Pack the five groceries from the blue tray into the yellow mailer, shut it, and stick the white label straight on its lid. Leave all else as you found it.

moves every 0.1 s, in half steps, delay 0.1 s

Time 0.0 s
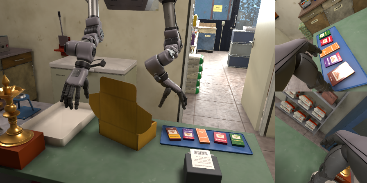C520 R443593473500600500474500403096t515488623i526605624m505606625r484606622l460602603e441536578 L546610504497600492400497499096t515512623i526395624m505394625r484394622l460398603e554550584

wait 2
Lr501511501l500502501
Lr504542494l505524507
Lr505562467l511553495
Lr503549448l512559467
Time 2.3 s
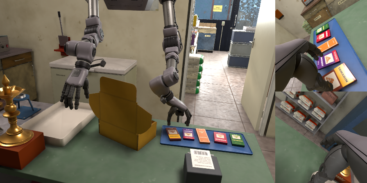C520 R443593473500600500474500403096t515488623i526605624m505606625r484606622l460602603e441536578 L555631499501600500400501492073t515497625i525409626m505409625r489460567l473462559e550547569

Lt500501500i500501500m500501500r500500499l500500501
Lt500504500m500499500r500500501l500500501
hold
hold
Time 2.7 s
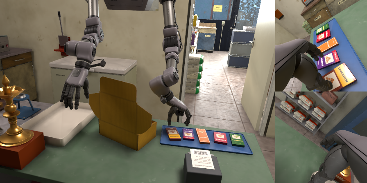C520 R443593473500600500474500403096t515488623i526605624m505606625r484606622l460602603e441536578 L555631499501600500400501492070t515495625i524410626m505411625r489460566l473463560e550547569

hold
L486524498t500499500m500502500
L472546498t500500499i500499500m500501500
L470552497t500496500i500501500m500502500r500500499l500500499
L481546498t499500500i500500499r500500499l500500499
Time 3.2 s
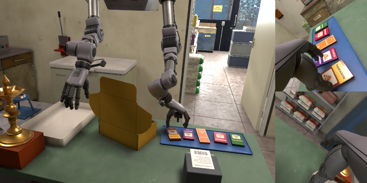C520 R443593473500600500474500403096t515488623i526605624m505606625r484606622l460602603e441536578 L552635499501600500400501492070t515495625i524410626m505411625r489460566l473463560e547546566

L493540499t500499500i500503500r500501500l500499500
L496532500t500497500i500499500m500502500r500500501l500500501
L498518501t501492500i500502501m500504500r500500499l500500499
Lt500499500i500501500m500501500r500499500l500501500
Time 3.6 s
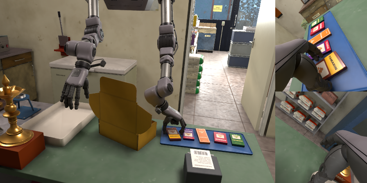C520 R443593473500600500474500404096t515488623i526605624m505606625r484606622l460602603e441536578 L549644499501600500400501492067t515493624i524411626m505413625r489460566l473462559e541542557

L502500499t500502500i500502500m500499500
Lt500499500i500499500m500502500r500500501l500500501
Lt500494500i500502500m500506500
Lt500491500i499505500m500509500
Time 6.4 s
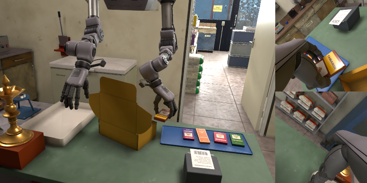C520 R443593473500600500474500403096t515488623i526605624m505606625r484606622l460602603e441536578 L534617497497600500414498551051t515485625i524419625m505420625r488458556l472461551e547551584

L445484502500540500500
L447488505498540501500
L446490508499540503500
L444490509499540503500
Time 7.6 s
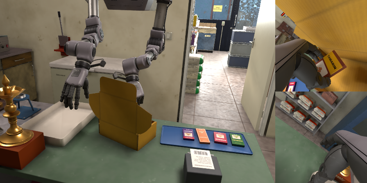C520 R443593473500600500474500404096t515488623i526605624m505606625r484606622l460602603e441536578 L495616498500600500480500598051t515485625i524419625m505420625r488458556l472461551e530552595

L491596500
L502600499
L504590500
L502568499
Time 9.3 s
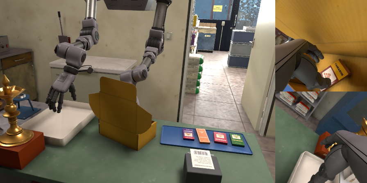C520 R421602485492599513457508410096t515488623i526605624m505606625r484606622l460602603e433540583 L492628497500600499484501599054t515487625i524417625m505418626r488458557l473461551e527551590

R425484551490506529500 L548432508482502495500i500497500r500501505l500501506
R435476553490506534500 L570458513472502491500r500501506l500501505
R436472557490504536500 L575476522467500487500l500500503
R440470555490504534500 L561482526467498482500r500500503l500500502
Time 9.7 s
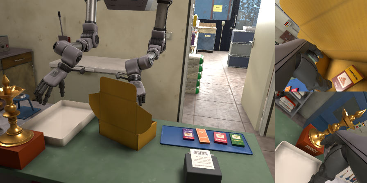C520 R404599495473596507453492412096t515488623i526605624m505606625r484606622l460602603e432547596 L501613498503599487485513598064t515493625i524413625m505414626r489460563l473462557e533552601

R442468550491504531500 L552484530466496481500
R456476543492502526500 L550486531467496478500r500500501
R475486526 L556482533468500480500
R491494509 L559480536467506482500
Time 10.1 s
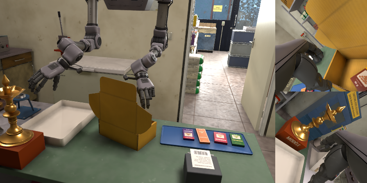C520 R392593505453588501454477414096t515488623i526605624m505606625r484606622l460602603e433550609 L513609503516592465486537592064t515493625i524413625m505414626r489460566l473462559e536550615

L566476535469514486500
L567472532472522491500
L565468529478528495500
L563464525483532497500
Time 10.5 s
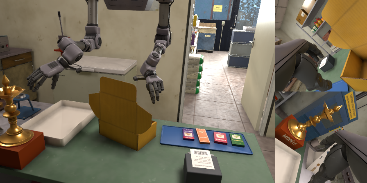C520 R391592507451587501455475414096t515488623i526605624m505606625r484606622l460602603e433551610 L526603509519581444498557582064t515493625i524413625m505414626r489460566l473462559e545546628

L558462519488534499500
L554460516491536500500
L548458512496536500500
L540460510497532499500
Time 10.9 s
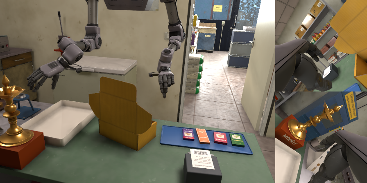C520 R391592507451587501454476414096t515488623i526605624m505606625r484606622l460602603e433551610 L538595514505575434518564574064t515493625i524413625m505414626r489460566l473462559e570539632

L524474504499520498500
L508492503500508500500
hold
hold
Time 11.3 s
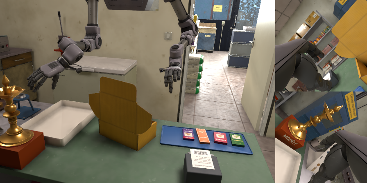C520 R391592507451587501454476414096t515488623i526605624m505606625r484606622l460602603e433551610 L543590515495574433530565570064t515493625i524414625m505414626r489460566l473462559e586531629

B500501499
B499506492
B496515480
B493528464
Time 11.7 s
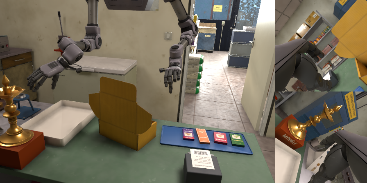C520 R391592507451587501454475415096t515488623i526605624m505606625r484606622l460602603e433551610 L543590515494574433530565570064t515493625i524414625m505414626r489460566l473462559e587531628

B491539449
L504498498 B490548437
B490554430
B489558425
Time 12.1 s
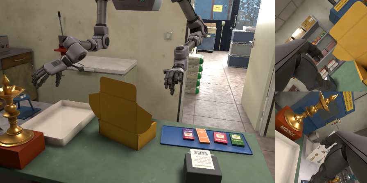C520 R391592520452587508443476421096t515488623i526605624m505606625r484606622l460602603e447551617 L543590507486574434539565565064t515493625i524414625m505414626r489460566l473462559e601531614

B489558424
B489556426
B490554429
B491548437
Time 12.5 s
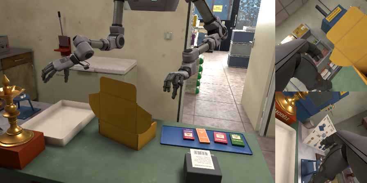C520 R396592540455587518428476435096t515488623i526605624m505606625r484606622l460602603e470551623 L541590495472574439552565555064t515493625i524414625m505414626r489460566l473462559e621531587

B492539448
B494528462
B496516478
hold
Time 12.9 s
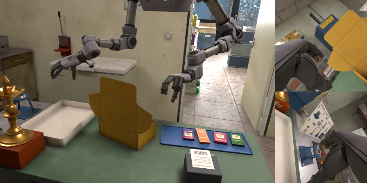C520 R402592554458587524419475447096t515488623i526605624m505606625r484606622l460602603e488551624 L538590487463574444560565547064t515493625i524414625m505414626r489460566l473462559e631531565

hold
hold
hold
hold
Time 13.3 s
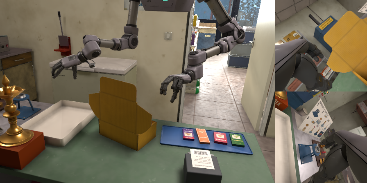C520 R402592555458587525418475449096t515488623i526605624m505606625r484606622l460602603e489551624 L537590486462574445561565546064t515493625i524414625m505414626r489460566l473462559e632531563

hold
R500502500 L500502500
R500514500e500514500 L500514500e500514500
R500530500e500530500 L500530500e502530499
R500546500e500544500 L500546500e498544501
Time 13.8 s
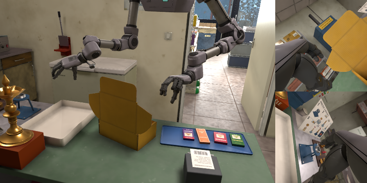C520 R402594555458587525418475449096t515488623i526605624m505606625r484606622l460602603e490551624 L538592486462574445561565546064t515493625i524414625m505414626r489460566l473462559e632532564

R500552500e500544500 L500552500e493550508
R500550500e500544500 L500552500e493548508
R500546500e500544500 L500546500e497546504
R500546500e500544500 L500544500e500544500
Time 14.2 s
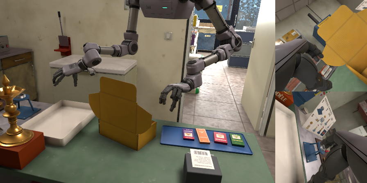C520 R402604555458587525418475449096t515488623i526605624m505606625r484606622l460602603e489560624 L538602486462574445560565546064t515493625i524414625m505414626r489460566l473462559e631542565

R500542500e500542500 L500540500e502542499
R500536500e500542500 L500536500e506538495
R500522500e501538502 L500524500e512528488
hold
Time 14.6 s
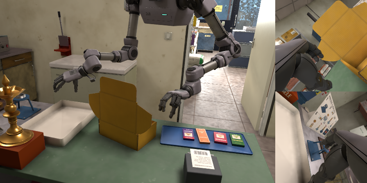C520 R402613555458587525418475449096t515488623i526605624m505606625r484606622l460602603e489569624 L538611486462574445560565546064t515493625i524414625m505414626r489460566l473462559e631551564

hold
hold
hold
hold
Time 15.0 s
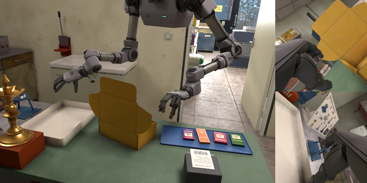C520 R402613555458587525418475449096t515488623i526605624m505606625r484606622l460602603e490572624 L537611486462574445561565546064t515493625i524414625m505414626r489460566l473462559e632552563

L511516499505514496500t500501500i500499500m500498500
L522530500509526491500
L530536499512532488500
L529536500514532487500
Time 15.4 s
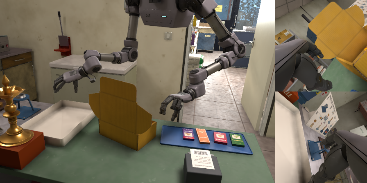C520 R402613555458587525418475449096t515488623i526605624m505606625r484606622l460602603e490572624 L540615486459578452568561541066t515494625i524413625m505413626r489460566l473462559e635550559

L527534500515532486500
L526532499515532484500
L526530499513532485500
L527530500515532484500
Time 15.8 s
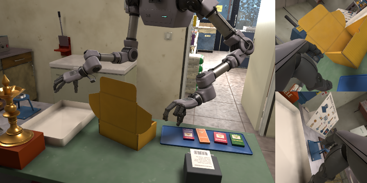C520 R402613555458587525418475449096t515488623i526605624m505606625r484606622l460602603e490572624 L546622487459586470582550529066t515494625i524413625m505412626r489460566l473462559e639545547

L528526502515530486500
L529524504515530486500
L529520504515532484500
L529518506514530482500
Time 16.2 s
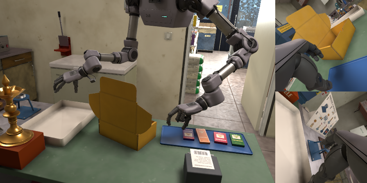C520 R402613555458587525418475449096t515488623i526605624m505606625r484606622l460602603e490572624 L551628488463592488591538514066t515494625i524413625m505412626r489460566l473462559e639542539

L531514514510528480500
L530512521508526476500
L529508528505524473500
L527506534503520470500
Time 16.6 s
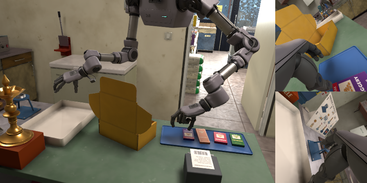C520 R402613555458587525418475449096t515488623i526605624m505606625r484606622l460602603e490572624 L558631492477597500597523497066t515494625i524413625m505412626r489460566l473462559e638541535

L525502539498516468500
L520498537494514469500
L512496525495508480500
hold
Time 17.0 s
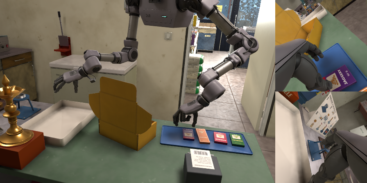C520 R402613555458587525418476449096t515488623i526605624m505606625r484606622l460602603e490572624 L564631500498600500599502486066t515494625i524413625m505412626r489460566l473462559e639541539

hold
hold
L513524498t500499500i500502500m500502500
L523548498i500501500m500501500
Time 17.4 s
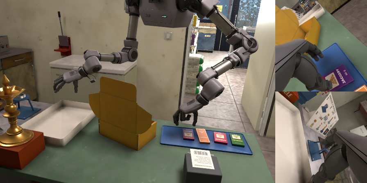C520 R402613555458587525418475449096t515488623i526605624m505606625r484606622l460602603e490572624 L564631500499600500599501486066t515494625i524413625m505412626r489460566l473462559e640541541

L524556500t500494500i500503500m500503499r500500499l500500499
L515548499t500498500i500501500m500501500r500500501l500500501
L508540498t500497500i500502500m500502500r500499500l500500501
L502532499t500502500i500499500m500500501r500500501
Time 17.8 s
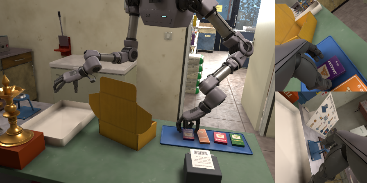C520 R402613555458587525418475449096t515488623i526605624m505606625r484606622l460602603e490572624 L568642500499600500599501486060t515490625i524415625m505415625r489460566l473462559e636546543

L500518500m500499500
Li500499500m500499500
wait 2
Lt500497500i500503500m500504500
Lt500494500i499507500m500507500
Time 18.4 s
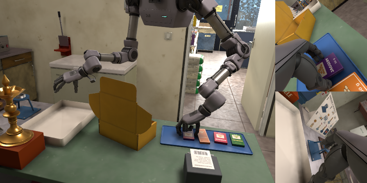C520 R402613555458587525418475449096t515488623i526605624m505606625r484606622l460602603e490572624 L568645499499600500599501486062t515492625i524414625m505414626r489460566l473462560e633549545

Lt500490500i499510500m500510500
Lt500490500i499506500m500505500
Lt500502500i500501500m500501500
Lt500497499i500502499m500502499r500500499l500500499
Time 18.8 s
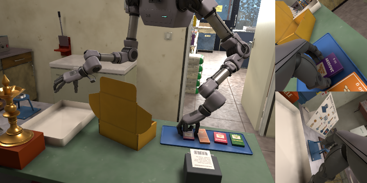C520 R402613555458587525418475449096t515488623i526605624m505606625r484606622l460602603e490572624 L568645499499600500599501486051t515488625i523421626m505421626r489460566l473462560e633549545

Lt501492499i500504500m500505499r500500497l500500497
Lt501487498i500505499m500506498
Lt501488499r500500497l500500497
Lt501487499i500507500m500507499r500500497l500500498
Li499507500r500500497l500500498
Lr500500497l500500498
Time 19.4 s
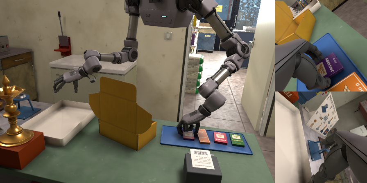C520 R402613555458587525418475449096t515488623i526605624m505606625r484606622l460602603e490572624 L568645499499600500599501486049t515486624i523422625m505422625r489460562l473462556e633549545

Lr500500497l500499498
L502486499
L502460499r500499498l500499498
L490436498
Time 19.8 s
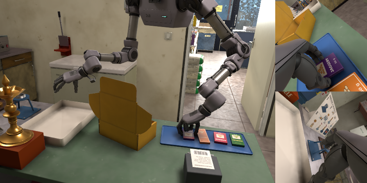C520 R402613555458587525418475449096t515488623i526605624m505606625r484606622l460602603e490572624 L568644500499600500599501486048t515486625i523423626m505423626r489460559l473461554e634549544

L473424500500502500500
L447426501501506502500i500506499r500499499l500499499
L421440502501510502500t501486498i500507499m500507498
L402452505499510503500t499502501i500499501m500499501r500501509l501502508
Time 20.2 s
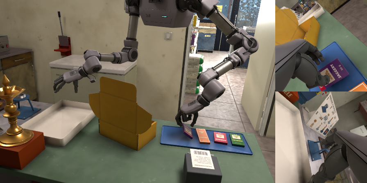C520 R402613555458587525418476449096t515488623i526605624m505606625r484606622l460602603e490572624 L564630499499600500599501484034t516477624i523428625m505428625r488459557l472461552e640541540

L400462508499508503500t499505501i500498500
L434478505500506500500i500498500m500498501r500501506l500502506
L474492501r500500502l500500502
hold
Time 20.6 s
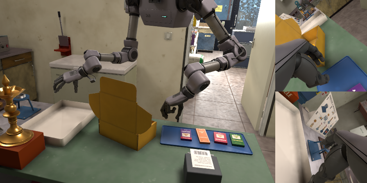C520 R402613555458587525418475449096t515488623i526605624m505606625r484606622l460602603e490572624 L545622501498600499598502478036t515478624i523427625m505427625r489460565l473463559e628554544

Lt500501500
L513508498500498500500t500504500i500496500m500496500
L531520496t500508500i501493500m500492500
L553530495502496499500t500510500i501490500m500490500
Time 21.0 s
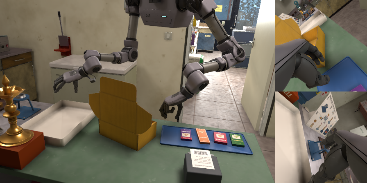C520 R402613555458587525418475449096t515488623i526605624m505606625r484606622l460602603e490572624 L546622500498600500598502478039t515480624i523426625m505426625r489460566l473463560e628553544

L564536496502494499500t500511500i501490500m500489500
L562532495500494500500m500493500
L549526496500494500500t500499500i500501500m500501500
L530516499t500501500i500500501m500501500
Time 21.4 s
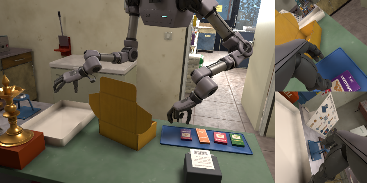C520 R402613555458587525418476449096t515488623i526605624m505606625r484606622l460602603e490572624 L558629499499600500598501482063t515492624i524414625m505414625r489460566l473463560e635546542

L513508500t500504500i500496500m500497500
Lm500495500
hold
hold
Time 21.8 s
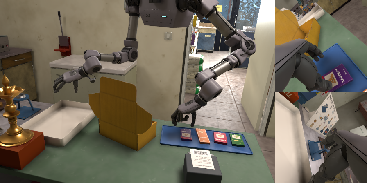C520 R402613555458587525418475449096t515488623i526605624m505606625r484606622l460602603e490572624 L562631499499600500599501483068t515495624i524411625m505412626r489460566l473463560e637544541

hold
hold
L513524498t500498500i500502500m500502500
L525546497t500495500i500503500l500500499
L523554498500498500500t500498500i500502500m500501500
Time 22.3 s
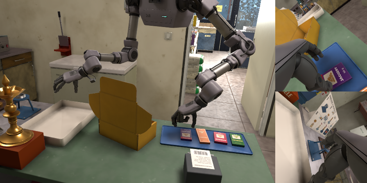C520 R402613555458587525418475449096t515488623i526605624m505606625r484606622l460602603e490572624 L563634499499600501599501483068t515495624i524412625m505412626r489460566l473463560e637545541

L514546498m500501500
L506540499
L503530501l500500501
L500518500
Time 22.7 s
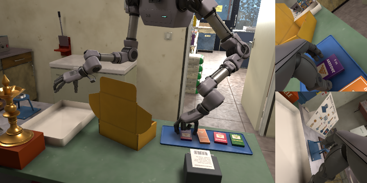C520 R402613555458587525418475449096t515488623i526605624m505606625r484606622l460602603e490572624 L566643499499600501599501484065t515493624i524413625m505413626r489460566l473463559e633550544

hold
hold
hold
Lt500498500i500502500m500502500
Lt500495500i499506500m500505500
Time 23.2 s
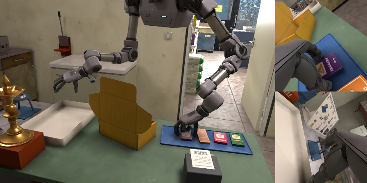C520 R402613555458587525418475449096t515488623i526605624m505606625r484606622l460602603e490572624 L566645499499600500599501484065t515493624i524413625m505413626r489460566l473463560e631551544

Lt500492500i499509500m500508500
Lt500490500i499510500m500510500
Lt500491500i500505500m500505500
Lt500501500i500501500m500501500
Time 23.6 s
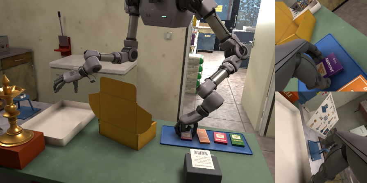C520 R402613555458587525418475449096t515488623i526605624m505606625r484606622l460602603e490572624 L566645499499600500599501484050t515486625i523422625m505421626r489460566l473463560e631551544

Lt501496500i500502500m500502499r500500499l500500499
Lt501491499i500504500m500504499r500500497l500500497
Lt501488498i500505499m500505498
Lm500505499r500500497l500500497
Lt500488499i499507499m500507499r500500497l500500498
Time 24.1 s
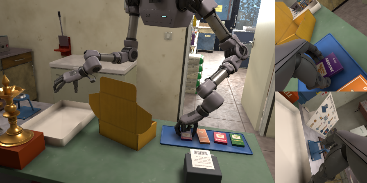C520 R402613555458587525418475449096t515488623i526605624m505606625r484606622l460602603e490572624 L566645499499600500599501484049t515485624i523422625m505422625r489460563l473463557e631551544

Ll500500498
Lr500500497l500500498
L502496499l500500498
L502472499r500499497l500499498
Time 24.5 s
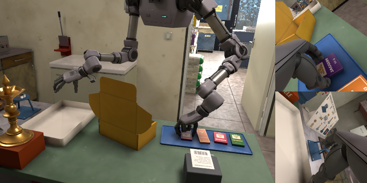C520 R402613555458587525418475449096t515488623i526605624m505606625r484606622l460602603e490572624 L566645499499600500599501484049t514486625i523423625m505422625r489460560l473463554e631551544

L497444499
L478422500500504500500
L453420503500506500500t502487498r500499499l500499498
L423428506499510503500
